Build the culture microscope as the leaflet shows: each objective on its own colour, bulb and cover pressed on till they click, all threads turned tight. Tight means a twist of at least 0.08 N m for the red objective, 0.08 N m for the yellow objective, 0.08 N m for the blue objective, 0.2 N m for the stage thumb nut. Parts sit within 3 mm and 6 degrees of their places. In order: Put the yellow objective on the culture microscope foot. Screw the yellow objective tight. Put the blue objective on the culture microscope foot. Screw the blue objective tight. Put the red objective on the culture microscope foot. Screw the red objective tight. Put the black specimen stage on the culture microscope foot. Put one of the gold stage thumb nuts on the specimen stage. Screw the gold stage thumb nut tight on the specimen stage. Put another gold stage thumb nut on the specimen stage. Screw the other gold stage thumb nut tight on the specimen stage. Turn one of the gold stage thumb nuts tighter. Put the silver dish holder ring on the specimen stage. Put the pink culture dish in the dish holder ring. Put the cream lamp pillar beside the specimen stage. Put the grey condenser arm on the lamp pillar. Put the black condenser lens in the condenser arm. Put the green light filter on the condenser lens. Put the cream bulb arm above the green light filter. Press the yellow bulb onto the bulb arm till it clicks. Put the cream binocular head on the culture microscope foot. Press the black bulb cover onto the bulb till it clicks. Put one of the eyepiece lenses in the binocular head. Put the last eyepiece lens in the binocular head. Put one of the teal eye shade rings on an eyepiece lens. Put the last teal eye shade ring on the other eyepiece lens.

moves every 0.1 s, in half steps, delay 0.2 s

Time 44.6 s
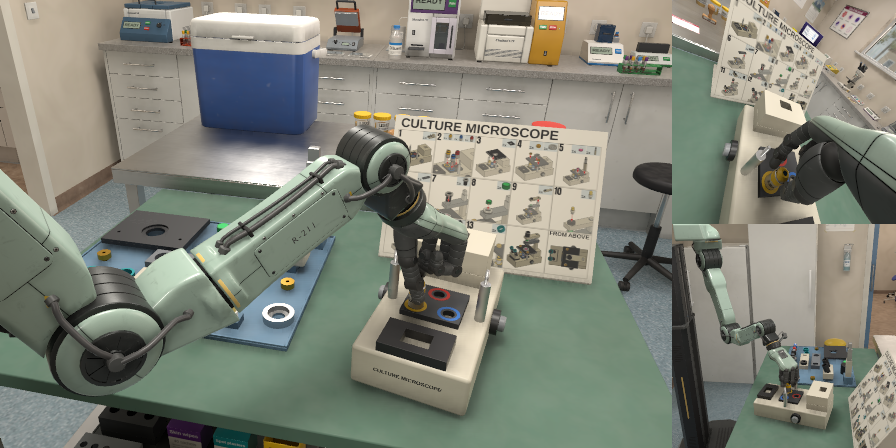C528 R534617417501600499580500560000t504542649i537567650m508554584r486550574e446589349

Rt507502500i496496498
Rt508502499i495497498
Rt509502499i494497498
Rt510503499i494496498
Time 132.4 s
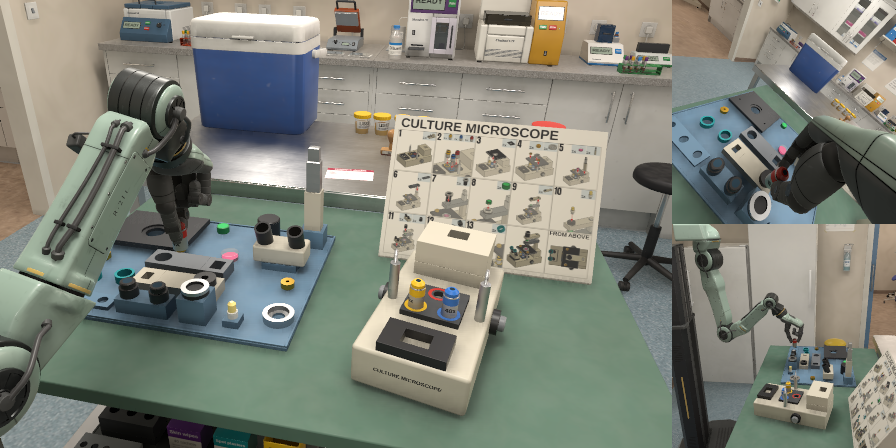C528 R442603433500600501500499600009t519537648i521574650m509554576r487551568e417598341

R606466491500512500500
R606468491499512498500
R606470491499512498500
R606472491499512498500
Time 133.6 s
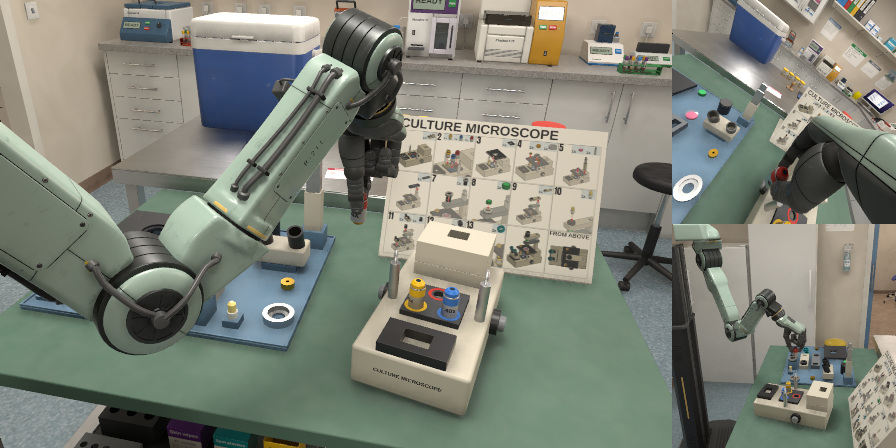C528 R513586427499600501527499596009t519537648i521574650m509554576r487551568e455582357

R591554493501510497500
R576572494501510497500
R552586495
R530588498501504497500
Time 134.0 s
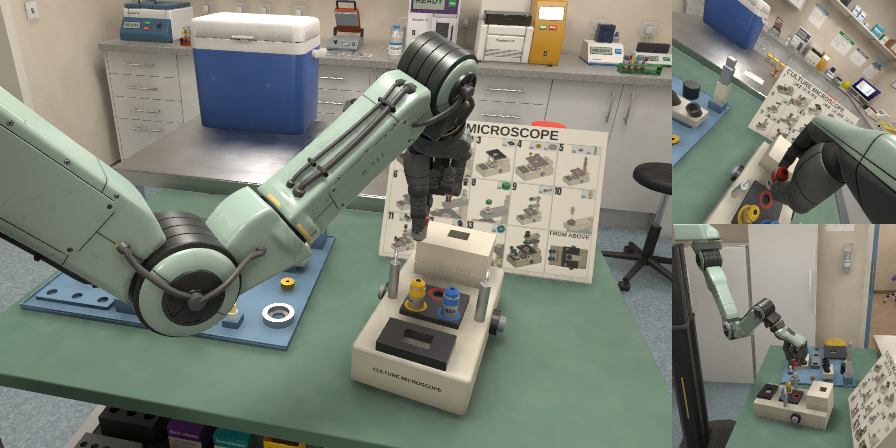C528 R536593425499600501536499593009t519537648i521574650m509554576r487551568e465576356

R513572500
R503548501
R496524502
R496508502
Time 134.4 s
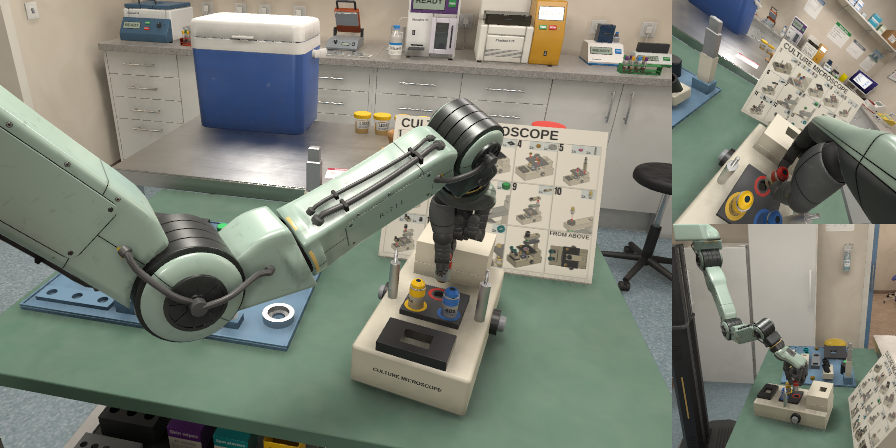C528 R544610425499600501539499592009t519537648i521574650m509554576r487551568e465576354

hold
hold
hold
hold
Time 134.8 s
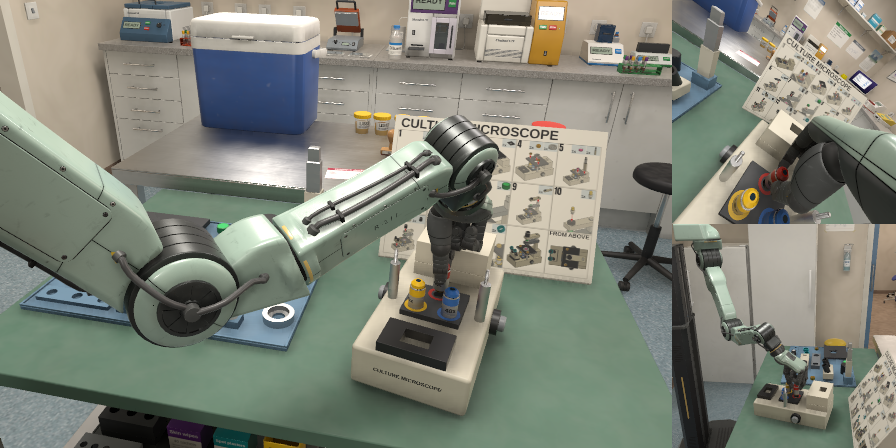C528 R544614425500600501539499592009t519537648i521574650m509554576r487551568e464577354

hold
R500500500
R500504500
R500508500499500498500
R499508498
R497508499
R500508500
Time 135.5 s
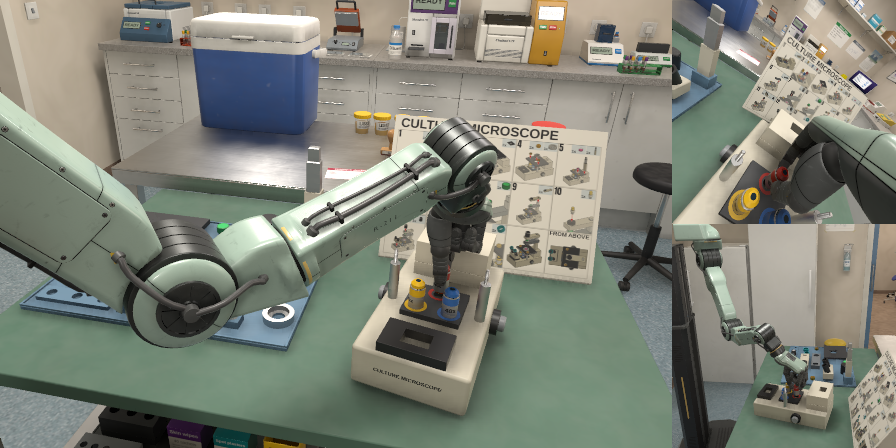C528 R544615425501600501539499592009t519537648i521574650m509554576r487551568e464578354

R500508500t503511498
hold
hold
hold
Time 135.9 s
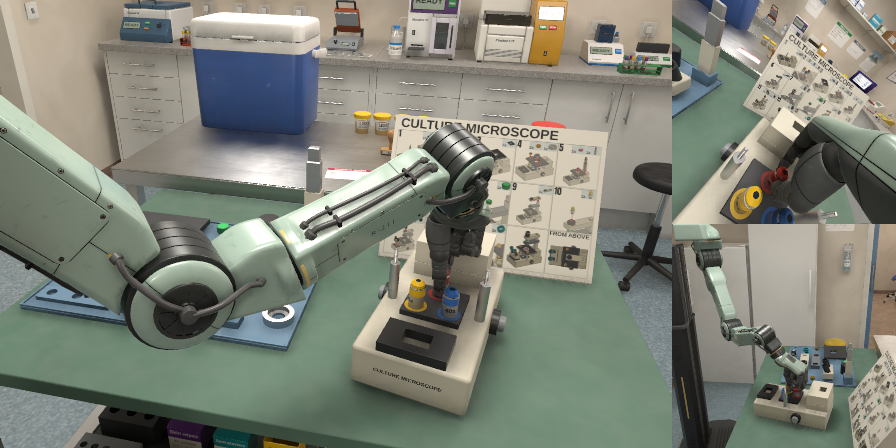C528 R544617425501600501539499592009t519537648i521574650m509554576r487551568e463578353

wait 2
Rt500503499i500498499m500500501r500500501
Rt500496500i500504500m500500503r500499502
Rt498495500i502504500r500499503
Rt493498500i507502500m500500503r500499503
Rt487503500i513497500m500500503r500500503
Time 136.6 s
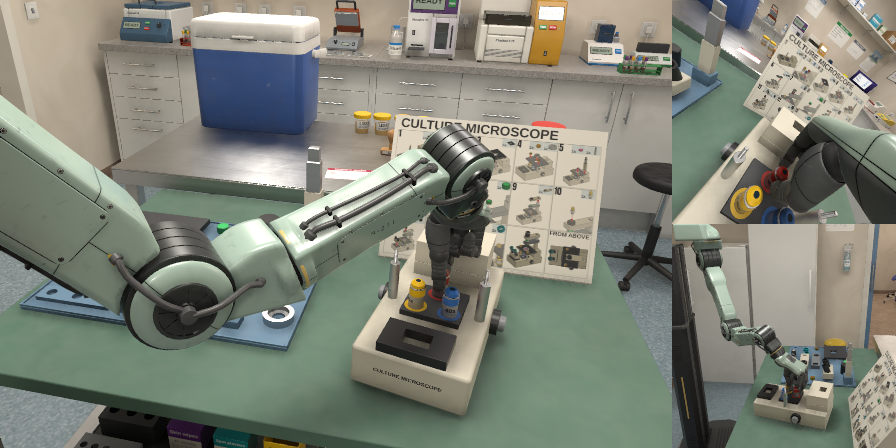C528 R544617425501600501539499592010t520536649i521576650m509554577r487551569e463578353

Rt485507500i514493500
Rt490508500i509492500m500500502r500500502
Rt498508500i502493499
Rt504509500i496492499m500500501
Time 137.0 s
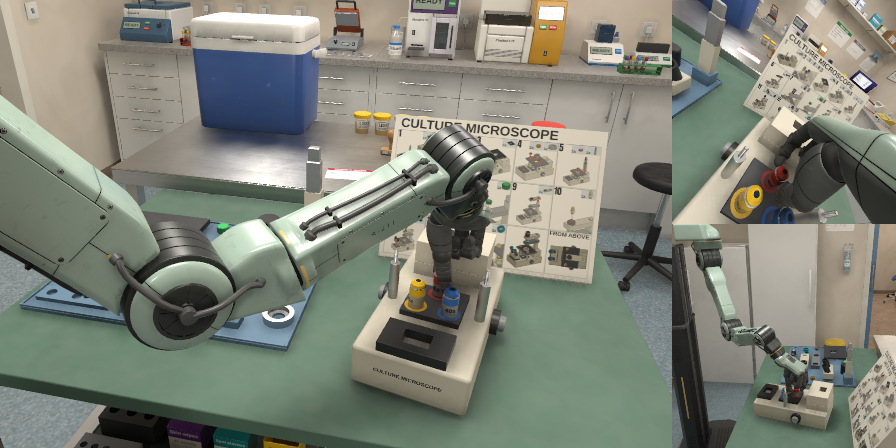C528 R544617425501600501539499592009t507536649i534575650m509554581r487550572e463578353

Rt507508499i495492498m500500501r500500501
Rt507504500i496494499
Ri496495498
Rt507502500i495496498m500500501
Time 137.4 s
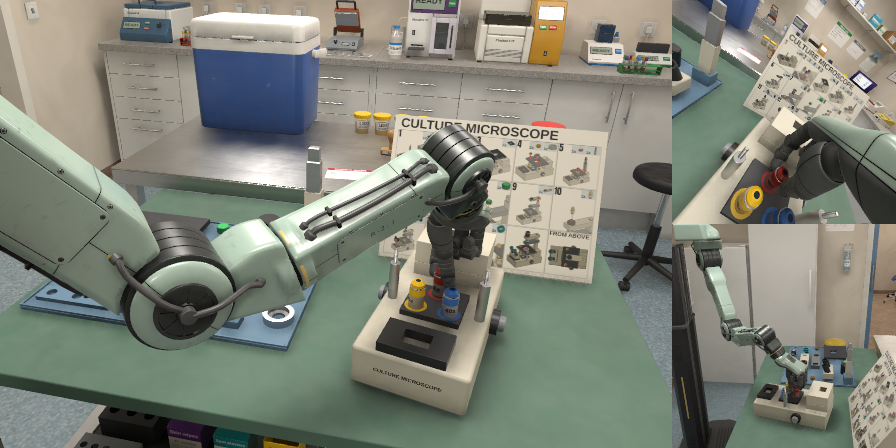C528 R544617425501600501539499592000t506545649i535569650m509554582r487550574e463578353

Rt508502499i494496498
Rt510502499i494495498
Rt510503498i494495497
Rt510505498i494494497r500500501
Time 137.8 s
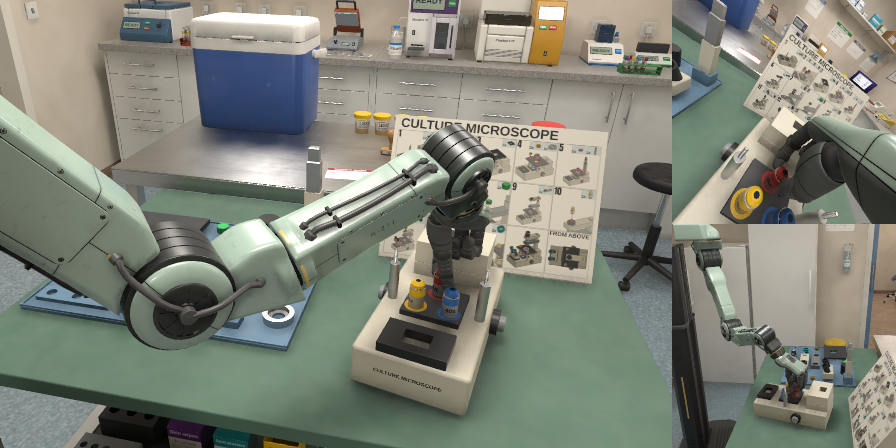C528 R544617425501600501539499592002t508542649i531572651m509554583r487550574e463578353

Rt510506498i495494498
Ri497493498
Rt503499500i498500500
Rt501496500i499503500
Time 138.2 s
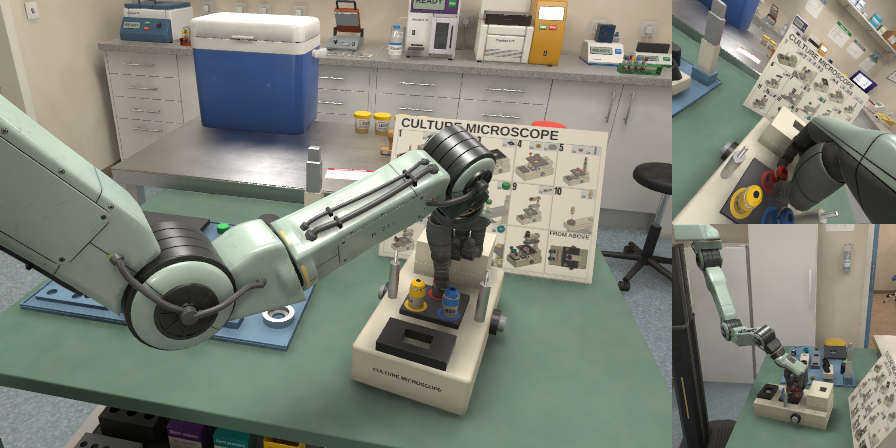C528 R544617425501600501539499592008t517538649i523575650m509554583r487550575e463578353

Rt500495500i500504500
Rt496497500i505502500
Rt489501500i510499500
Rt486506500i514494500
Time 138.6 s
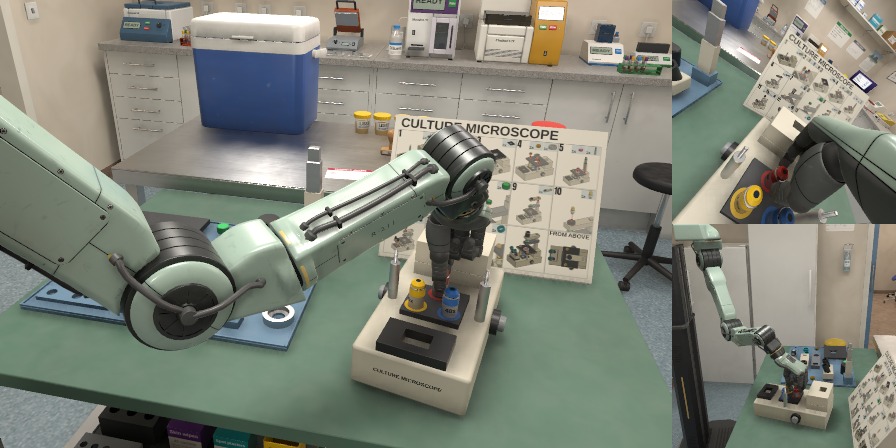C528 R544617425501600501539499592013t519534649i521578650m509554583r487550575e463578353

Rt487508500i512492500
Rt495508499i505492499
Rt502509499i498492498
Rt507509499i495492498
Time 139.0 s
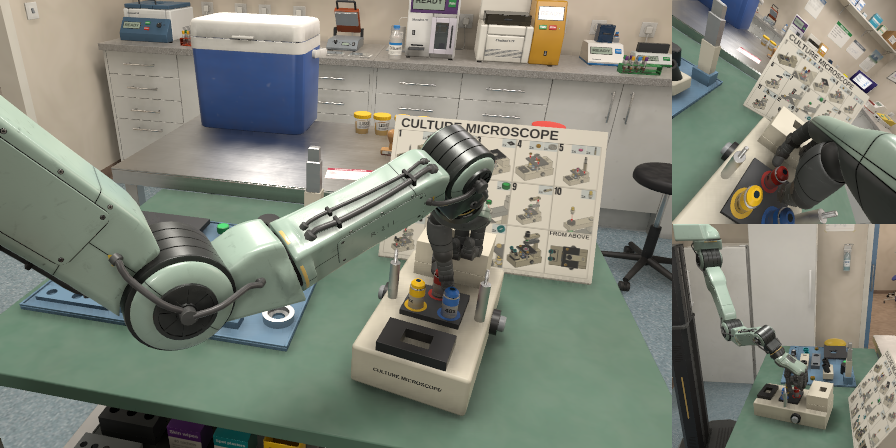C528 R544617425501600501539499592007t504537649i536573651m509554583r487550575e463578353

Rt507505500i495494499
Rt507504500
Rt507502500i496496498
Rt507502499i495496497
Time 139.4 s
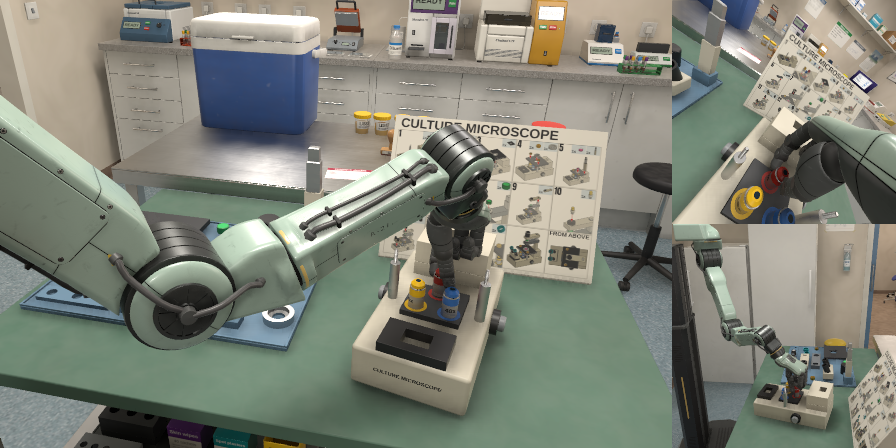C528 R544617425501600501539499592000t506545649i535569650m509554583r487550575e463578353

Rt509503499i494496498
Rt510503499i494495498
Rt510504498i494495498
Rt509505498i494494498
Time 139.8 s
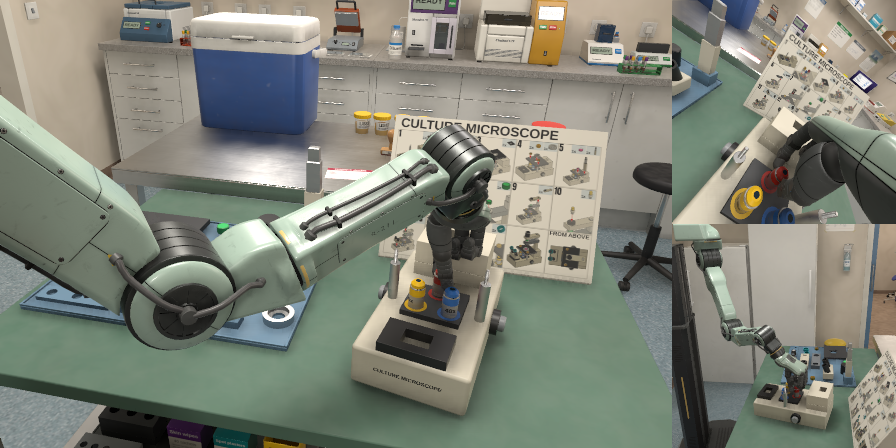C528 R544617425501600501539499592004t510541649i531572650m509554583r487550575e463578353

Rt508507498i495493498
Rt504499500i496500500
Rt502497500i499502500
Rt501495500i500504500
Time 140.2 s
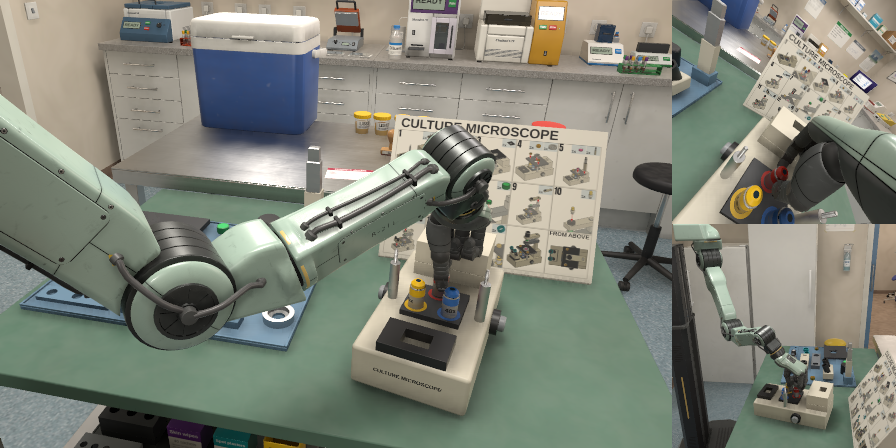C528 R544617425501600501539499592008t518537649i522575650m509554583r487550575e463578353

Rt498497500i503503499
Rt492500500i508500500
Rt486505500i513496500
Rt486508500i514493500
